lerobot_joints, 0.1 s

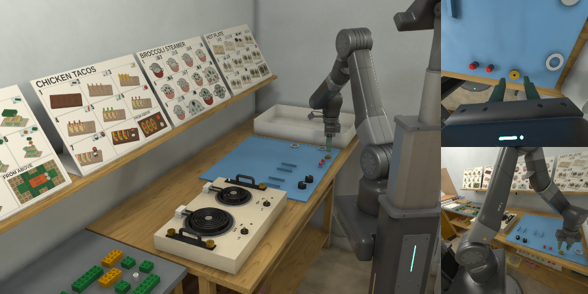R joints -13 40 93 0 47 -61, 532 45 67, 0 0 -100, 97 -26 0, 38. Torso joints 454. Base. Camera -1192 588 830, 92 -3 -39, -4 -100 -3
{"j1.pos": -13.4, "j2.pos": 40.3, "j3.pos": 93.0, "j4.pos": -0.1, "j5.pos": 46.8, "j6.pos": -61.4, "grip.pos": 35, "t1.pos": 453.6, "forward.pos": 0.0, "left.pos": 0.0, "turn_left.pos": 0.0}

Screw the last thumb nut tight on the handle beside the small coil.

{"j1.pos": -13.3, "j2.pos": 41.0, "j3.pos": 93.0, "j4.pos": -0.1, "j5.pos": 45.8, "j6.pos": -61.3, "grip.pos": 35, "t1.pos": 453.6, "forward.pos": 0.0, "left.pos": 0.0, "turn_left.pos": 0.0}
